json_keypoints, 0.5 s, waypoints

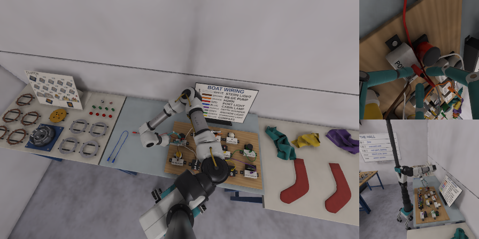R 332 -258 61, -18 -67 -72, -18 -70 69, 24, tips 0 -18 199, 16 11 199, -16 10 199. Base. Camera 32 -45 1104, 38 -27 -89, -59 -81 0
{"arm": {"points": [353.4, -177.5, 147.5, 336.2, -242.4, 45.6, 328.3, -273.4, 76.4], "thumb": [0.0, -18.2, 199.2], "index": [15.8, 10.6, 199.5], "middle": [-15.5, 10.2, 199.2]}, "base": [0.0, 0.0, 0.000]}

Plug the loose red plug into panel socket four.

{"arm": {"points": [356.5, -166.5, 159.8, 339.5, -231.1, 57.7, 331.6, -262.3, 88.4], "thumb": [0.0, -18.5, 199.2], "index": [15.8, 9.8, 199.5], "middle": [-15.6, 9.7, 199.3]}, "base": [-0.1, -0.5, 0.000]}
